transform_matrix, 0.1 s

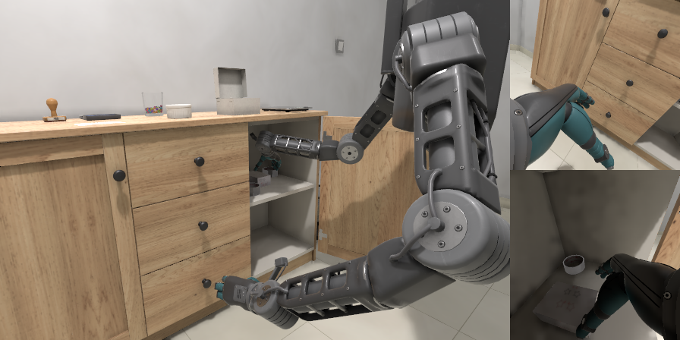R 613 -470 532, 49 -28 -82, -50 -87 0, 96, tips 15 -12 123, 21 106 124, 4 106 125, -13 107 122. L 419 235 385, 18 -83 -53, -98 -19 -3, 96, tips 15 12 123, 21 -106 124, 4 -106 125, -13 -107 122. Base. Camera 130 871 875, 36 -90 -24, -93 -37 -1
right matrix: 0.715 -0.497 0.492 0.613 -0.407 -0.868 -0.285 -0.470 0.568 0.003 -0.823 0.532; gripper: 0.096; thumb: 0.015 -0.012 0.123; index: 0.021 0.106 0.124; middle: 0.004 0.106 0.125; ring: -0.013 0.107 0.122
left matrix: 0.071 -0.982 0.177 0.419 -0.528 -0.187 -0.828 0.235 0.846 -0.034 -0.532 0.385; gripper: 0.096; thumb: 0.015 0.012 0.123; index: 0.021 -0.106 0.124; middle: 0.004 -0.106 0.125; ring: -0.013 -0.107 0.122
base: 0.000 0.000 0.000

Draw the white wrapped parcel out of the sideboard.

right matrix: 0.715 -0.496 0.492 0.619 -0.407 -0.868 -0.285 -0.472 0.568 0.003 -0.823 0.520
left matrix: 0.071 -0.982 0.177 0.418 -0.528 -0.187 -0.828 0.235 0.846 -0.034 -0.532 0.385
